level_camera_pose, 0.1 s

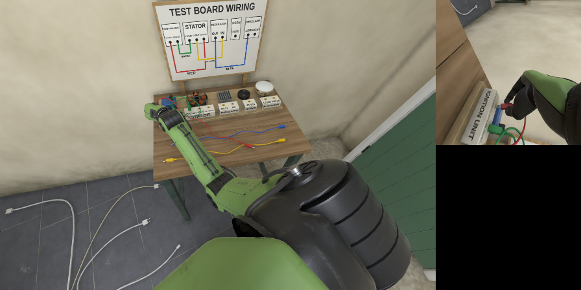R -249 540 578, 5 51 86, -99 -5 9, 0, tips 6 36 123, 17 55 126, 7 45 64, -11 43 56. Base. Camera 613, 0 81 59, 100 0 0
R438635395505551586401495509000t500500500i500500500m500500500r500500500 B500500500

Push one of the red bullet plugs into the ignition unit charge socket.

R438636395505551586400495509000t504511496i502485494
